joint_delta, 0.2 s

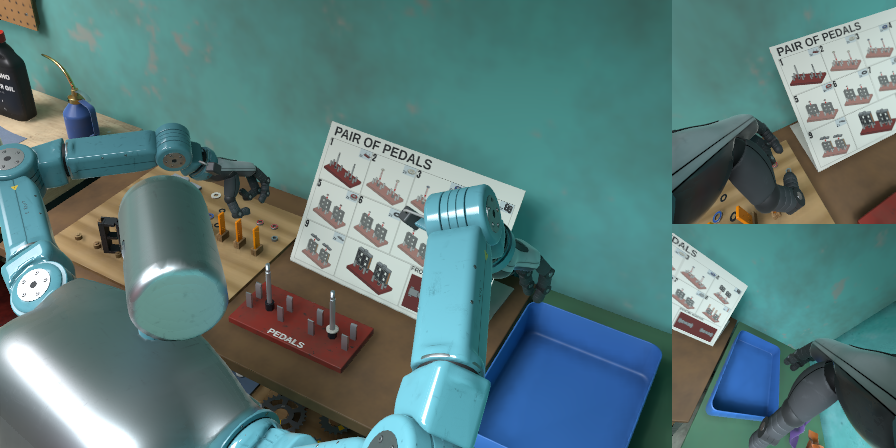R joints 26 134 26 106 120 -80 44, 422 -340 361, 0 0 -100, 97 -26 0, 96, tips 15 -12 123, 21 106 124, 4 106 125. L joints 130 71 -109 110 84 -49 59, 576 286 126, 7 -42 -90, -99 -12 -2, 20, tips 17 -23 107, 17 -71 108, 6 -43 74. Torso joints 188. Base. Camera -293 -671 1067, 61 52 -60, 66 -75 1

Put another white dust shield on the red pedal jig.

Rt500500500 L492518494409571508371501t500500500i500500500m500500500
